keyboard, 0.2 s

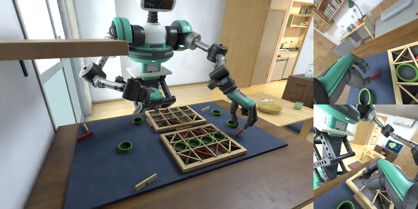R -26 297 674, 1 88 47, 68 -35 64, 0, tips 16 39 125, 25 53 126, 7 54 125, -10 43 56, -22 42 51. L 338 322 538, 8 99 -8, -71 12 69, 20, tips 15 -30 124, 24 -64 126, 7 -64 126, -10 -40 66, -22 -39 59. Base. Camera 384, 0 40 92, 100 1 0

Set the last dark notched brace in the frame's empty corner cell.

R> f1 w9 k6 q5 l1
